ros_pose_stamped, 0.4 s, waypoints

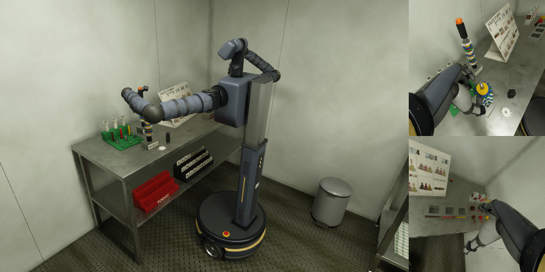R 331 -430 1183, 0 0 -100, 87 -50 0, 96, tips 15 -12 123, 21 106 124, 4 106 125, -13 107 122, -28 104 102. L 499 327 1038, -21 -35 -91, -87 50 0, 30, tips 15 -16 107, 16 -78 108, 6 -44 74, -10 -41 66, -21 -39 60. Base. Camera -647 1216 1613, 54 -71 -46, -79 -61 2
right_pose: {position: {x: 0.3308, y: -0.4297, z: 1.1826}, orientation: {x: -0.866, y: -0.500, z: 0.001, w: 0.000}}
right_gripper: {position: 0.0960}
right_thumb: {thumb_x: 0.0149, thumb_y: -0.0121, thumb_z: 0.1231}
right_index: {index_x: 0.0211, index_y: 0.1056, index_z: 0.1242}
right_middle: {middle_x: 0.0040, middle_y: 0.1063, middle_z: 0.1253}
right_ring: {ring_x: -0.0125, ring_y: 0.1067, ring_z: 0.1216}
right_little: {little_x: -0.0281, little_y: 0.1044, little_z: 0.1022}
left_pose: {position: {x: 0.4990, y: 0.3274, z: 1.0377}, orientation: {x: 0.490, y: -0.846, z: 0.104, w: 0.183}}
left_gripper: {position: 0.0298}
left_thumb: {thumb_x: 0.0154, thumb_y: -0.0159, thumb_z: 0.1074}
left_index: {index_x: 0.0159, index_y: -0.0778, index_z: 0.1077}
left_middle: {middle_x: 0.0063, middle_y: -0.0436, middle_z: 0.0741}
left_ring: {ring_x: -0.0099, ring_y: -0.0408, ring_z: 0.0660}
left_little: {little_x: -0.0212, little_y: -0.0387, little_z: 0.0595}
base: {forward: 0.0000, left: 0.0000, turn_left: 0.000}

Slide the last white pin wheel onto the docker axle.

right_pose: {position: {x: 0.3310, y: -0.4296, z: 1.1826}, orientation: {x: -0.866, y: -0.500, z: 0.001, w: 0.000}}
right_thumb: {thumb_x: 0.0149, thumb_y: -0.0120, thumb_z: 0.1231}
left_pose: {position: {x: 0.5494, y: 0.4556, z: 1.0694}, orientation: {x: 0.657, y: -0.727, z: 0.132, w: 0.148}}
left_gripper: {position: 0.0301}
left_thumb: {thumb_x: 0.0154, thumb_y: -0.0161, thumb_z: 0.1071}
left_index: {index_x: 0.0155, index_y: -0.0781, index_z: 0.1077}
left_middle: {middle_x: 0.0063, middle_y: -0.0437, middle_z: 0.0742}
left_ring: {ring_x: -0.0099, ring_y: -0.0399, ring_z: 0.0664}
left_little: {little_x: -0.0209, little_y: -0.0387, little_z: 0.0597}
